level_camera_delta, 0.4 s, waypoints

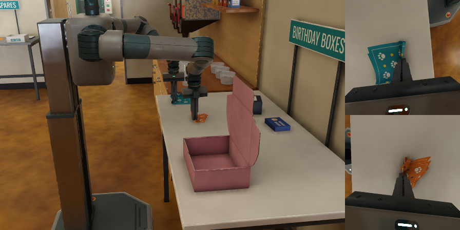R 108 660 1674, 2 100 0, 98 -2 20, 3. L 2 660 1993, 2 100 0, -100 2 -2, 2. Base. Camera 1474, -1 36 93, 100 1 0

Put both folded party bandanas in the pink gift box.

R507504501500500501501 L503503500500500500501 B500500500
